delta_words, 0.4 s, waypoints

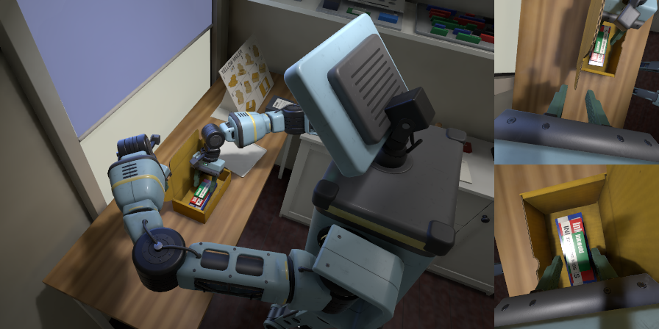R -84 929 717, -13 94 -32, -93 0 37, 54. L -209 776 595, 11 97 23, 91 -1 -40, 34. Base. Camera 987, 6 74 67, 100 -8 0

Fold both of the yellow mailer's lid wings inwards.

R right 2 up 44 away 3 close 20 L right 0 B500500500
